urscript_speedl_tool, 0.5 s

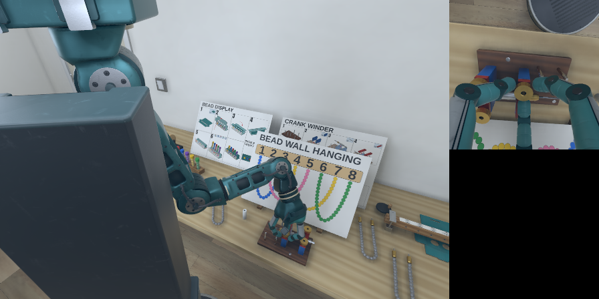R 186 658 474, -1 100 0, -58 0 81, 27, tips 0 -22 152, 19 11 152, -18 11 153. Base. Camera 738, -2 56 83, 100 3 0

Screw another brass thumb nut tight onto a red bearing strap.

speedl(in_tool([-0.001, -0.001, -0.002, 0.01, 0.00, -1.70]), a=5)
rq_move(242)
set_thumb([0.000, 0.015, 0.000])
set_index([-0.011, -0.005, 0.000])
set_middle([0.014, -0.008, -0.001])
set_base([0.000, 0.000, 0.000])
